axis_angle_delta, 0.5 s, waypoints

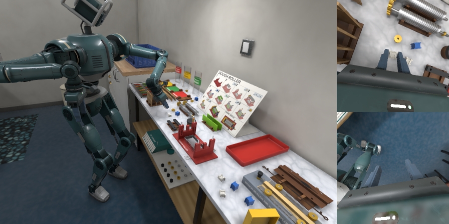R 270 -347 179, 0 1 -100, 51 -86 -1, 66. L 465 160 51, 28 42 -87, 84 -54 1, 24. Base. Camera 908 -842 597, -34 81 -48, 91 41 4

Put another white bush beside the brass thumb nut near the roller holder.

right position: 0.0 0.0 0.0
left position: 0.1 -0.1 -2.7; rotation: -0.21 -0.98 -0.01 0.7; gripper: 0.0
base: 0.0 0.0 0.0
